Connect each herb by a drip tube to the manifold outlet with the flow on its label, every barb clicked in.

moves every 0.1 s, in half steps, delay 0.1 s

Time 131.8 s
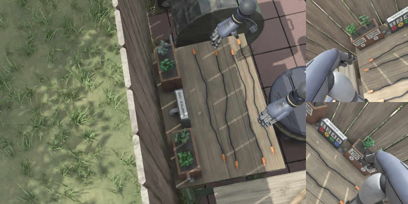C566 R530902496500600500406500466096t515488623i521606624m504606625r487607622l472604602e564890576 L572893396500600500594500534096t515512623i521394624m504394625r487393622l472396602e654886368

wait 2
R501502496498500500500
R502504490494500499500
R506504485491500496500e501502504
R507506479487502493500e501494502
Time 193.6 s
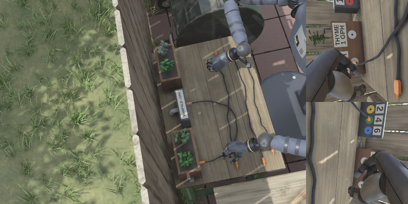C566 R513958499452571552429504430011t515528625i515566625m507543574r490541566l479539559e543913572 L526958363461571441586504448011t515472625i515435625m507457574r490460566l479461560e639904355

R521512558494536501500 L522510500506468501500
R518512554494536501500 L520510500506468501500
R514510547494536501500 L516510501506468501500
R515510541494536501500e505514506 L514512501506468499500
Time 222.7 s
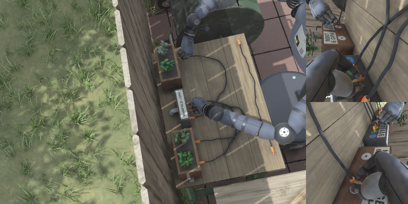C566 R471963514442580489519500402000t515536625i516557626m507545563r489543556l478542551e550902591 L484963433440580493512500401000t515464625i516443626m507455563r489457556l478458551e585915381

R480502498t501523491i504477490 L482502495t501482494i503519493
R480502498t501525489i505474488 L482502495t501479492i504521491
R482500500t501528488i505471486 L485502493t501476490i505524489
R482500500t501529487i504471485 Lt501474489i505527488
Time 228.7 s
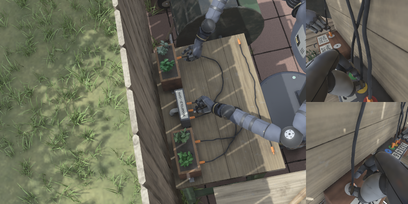C566 R476963515412548497526541413008t515531624i515564625m506544574r490541565l479539559e551892593 L487964434414550487504481402000t518462625i518447626m506456565r490458558l478459553e590911375

Rr500499501 Li500512496m500500503r500501503
L476496494
Lm500500501l500500501
R494506501
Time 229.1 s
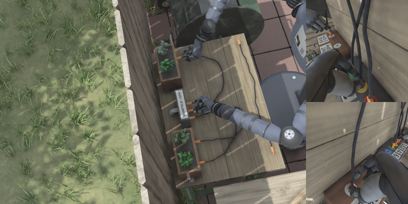C566 R476963514412548497526541413008t515530624i516563626m506544574r490540566l479539559e551892593 L487964434414550487503481402000t518461624i516446626m506456568r490459561l479460555e590911375

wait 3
Lm500500501
R492504499
R490506499
R490508499
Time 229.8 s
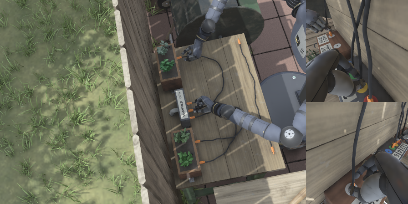C566 R476963514412548497526541413008t515530624i516563626m506544574r490540566l479539559e551892593 L487964434414550487503481402000t518461624i516447626m506456569r490459561l478460555e590911375

hold
hold
Ri499501500 L480496494
R498504500t500498500i499503500 L494498498t497494498i501509497r500500501
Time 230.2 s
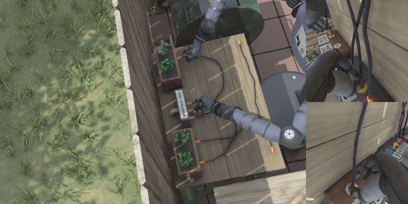C566 R475964514412548497526541413008t515530624i515563626m506544574r490540566l479539559e551892592 L487964434414550487503481402000t518461624i516447626m506456569r490459561l478460555e590911375

R502502500 L508500503t497501499i500500499m500500502r500500502l500500502
R504490502 L508490503t497508500i499491500m500500504r500501503l501501503
R506474502 L506474500t497509500i499488500m500500504r500501503
R512450505 L512450499t497508500i499488498m500500503r500500502l500501502
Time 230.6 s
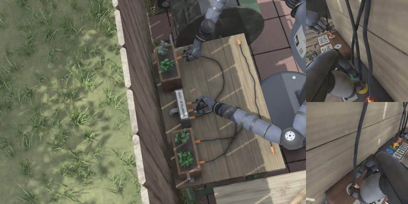C566 R476963515413548497526541413011t515529624i515565626m506544574r490540566l479539559e552891594 L488963434414549487504481402002t516466624i516443626m506456572r490460564l479461558e592911373

R515434509 L518434496t499504500i499493499r500500502
R517428511 L521428494i500498500l500500501
R519430514 L523430492
R519432518e530478531 L525432490
